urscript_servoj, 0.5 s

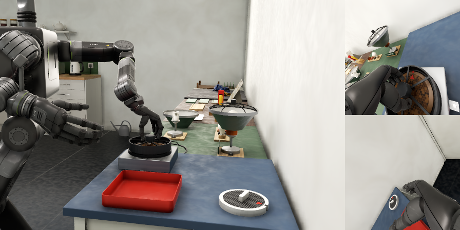R joints -44 12 67 142 71 -50 82, 244 -457 296, 89 43 -18, 35 -87 -34, 96, tips 15 -12 123, 21 106 124, 4 106 125, -13 107 122, -28 104 102. L joints 91 12 -119 104 -130 81 -55, 441 30 116, 0 0 -100, -94 -35 0, 54, tips 15 -12 125, 21 -81 126, 4 -81 126, -13 -81 121, -28 -83 109. Torso joints 395. Base. Camera 316 -1291 461, 16 97 -19, 99 -16 2
servoj([-0.7753, 0.2024, 1.1704, 2.4758, 1.2450, -0.8786, 1.4321]) # right
rq_move(0) # right
set_thumb([0.015, -0.012, 0.123]) # right
set_index([0.021, 0.106, 0.124]) # right
set_middle([0.004, 0.106, 0.125]) # right
set_ring([-0.013, 0.107, 0.122]) # right
set_little([-0.028, 0.104, 0.102]) # right
servoj([1.5945, 0.2135, -2.0709, 1.8188, -2.2654, 1.4123, -0.9611]) # left
rq_move(112) # left
set_thumb([0.015, -0.012, 0.125]) # left
set_index([0.021, -0.081, 0.126]) # left
set_middle([0.004, -0.081, 0.126]) # left
set_ring([-0.013, -0.081, 0.121]) # left
set_little([-0.028, -0.083, 0.109]) # left
set_torso([0.395])
set_base([0.000, 0.000, 0.0000])

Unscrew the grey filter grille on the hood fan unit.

servoj([-0.7753, 0.2046, 1.1720, 2.4748, 1.2455, -0.8795, 1.4342]) # right
servoj([1.6490, 0.3359, -2.1459, 1.9181, -2.4320, 1.0979, -1.2821]) # left
rq_move(165) # left
set_thumb([0.015, -0.022, 0.123]) # left
set_index([0.021, -0.074, 0.125]) # left
set_middle([0.004, -0.076, 0.125]) # left
set_ring([-0.013, -0.078, 0.121]) # left
set_little([-0.028, -0.080, 0.109]) # left
set_base([0.000, 0.000, -0.0001])
